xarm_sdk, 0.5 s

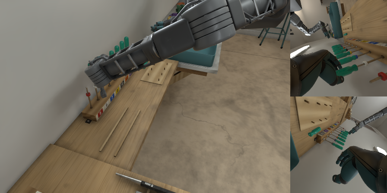R 302 -372 207, 84 -52 -17, 52 85 1, 37, tips 15 21 125, 23 73 125, 6 73 125, -10 41 66. L 655 92 226, 66 -63 -40, 70 72 2, 21, tips 15 -28 124, 24 -64 125, 6 -63 125, -10 -43 55. Base. Camera 532 822 667, -11 -75 -65, -99 14 0
right.set_servo_cartesian([302.4, -372.1, 207.2, 177.5, 80.4, 145.9])
right.set_gripper_position(326)
right.move_thumb(14.6, 20.9, 124.5)
right.move_index(23.3, 72.7, 125.1)
right.move_middle(5.8, 72.8, 125.3)
right.move_ring(-10.1, 40.6, 65.7)
left.set_servo_cartesian([654.8, 92.2, 225.5, 177.8, 66.4, 133.8])
left.set_gripper_position(182)
left.move_thumb(14.9, -28.0, 124.5)
left.move_index(23.9, -64.1, 125.2)
left.move_middle(5.9, -63.1, 125.4)
left.move_ring(-10.2, -42.9, 55.3)
base.move(0.0, 0.0, 0.0)

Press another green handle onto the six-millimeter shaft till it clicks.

right.set_servo_cartesian([302.4, -372.2, 207.2, 177.5, 80.4, 145.9])
right.set_gripper_position(324)
right.move_thumb(14.8, 21.2, 124.5)
right.move_index(23.3, 72.6, 125.1)
right.move_middle(5.8, 72.7, 125.3)
right.move_ring(-10.1, 40.6, 65.8)
left.set_servo_cartesian([654.6, 92.1, 218.1, 177.8, 66.4, 133.8])
left.set_gripper_position(50)
left.move_thumb(14.9, -43.0, 120.5)
left.move_index(22.9, -57.1, 123.2)
left.move_middle(5.9, -55.1, 122.4)
left.move_ring(-10.1, -42.1, 55.9)
base.move(0.1, 0.1, 0.0)
